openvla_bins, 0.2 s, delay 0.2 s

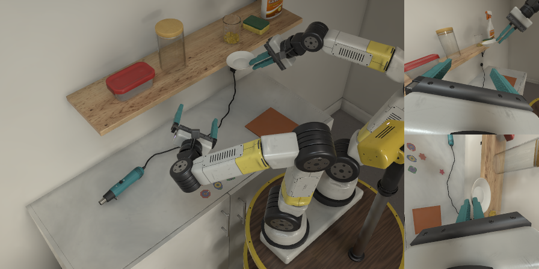R 190 -255 1572, -64 21 74, -61 -72 -32, 10. L -15 -59 1405, 11 -66 74, 91 37 20, 110. Camera 1444, -4 -68 -73

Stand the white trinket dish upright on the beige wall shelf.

101 112 147 128 128 128 0 128 128 128 128 128 128 255
